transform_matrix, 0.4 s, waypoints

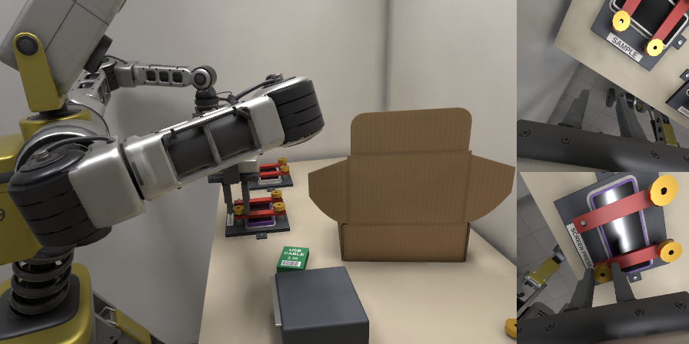R 347 59 51, 0 0 -100, 88 -47 0, 27. L 388 351 112, 0 0 -100, -3 -100 0, 42. Base. Camera 110 -674 423, 35 87 -35, 91 -40 -9
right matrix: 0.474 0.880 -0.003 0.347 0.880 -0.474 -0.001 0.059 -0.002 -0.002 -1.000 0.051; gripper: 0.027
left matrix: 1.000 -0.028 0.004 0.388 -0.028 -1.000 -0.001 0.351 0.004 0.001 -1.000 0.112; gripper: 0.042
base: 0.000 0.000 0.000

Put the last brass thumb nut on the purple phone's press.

right matrix: 0.994 0.107 0.000 0.348 0.107 -0.994 -0.006 0.059 -0.001 0.006 -1.000 0.051; gripper: 0.017
